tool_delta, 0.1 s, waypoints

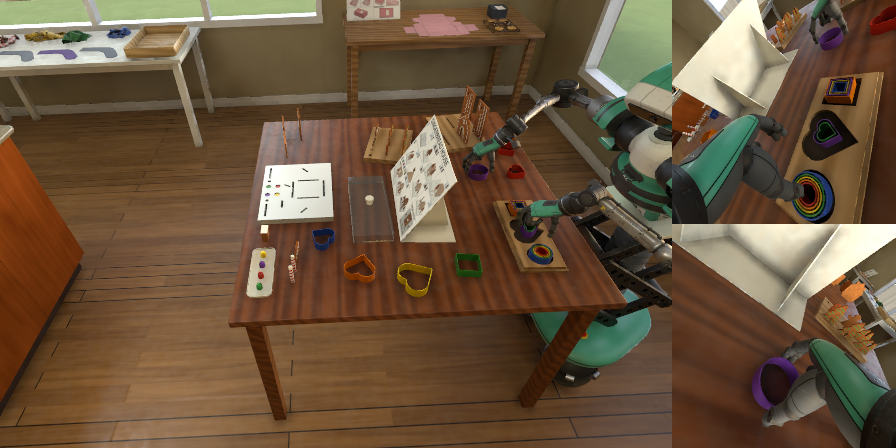R 563 1003 1400, 0 100 -2, -100 0 8, 87, tips 15 -5 125, 24 96 126, 6 98 125, -10 40 66, -21 39 60. L 621 926 966, 0 100 0, 74 0 -67, 77, tips 14 -1 125, 24 -93 126, 6 -93 125, -10 -40 66, -21 -40 59. Base. Camera 1033, -2 68 73, 100 3 0

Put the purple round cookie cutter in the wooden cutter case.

R501499503500500500473t500509500i500489500m500488500r500500500l500500500 L500501501500500500499t500500500i500500500m500500500r500500500l501500499 B500500500
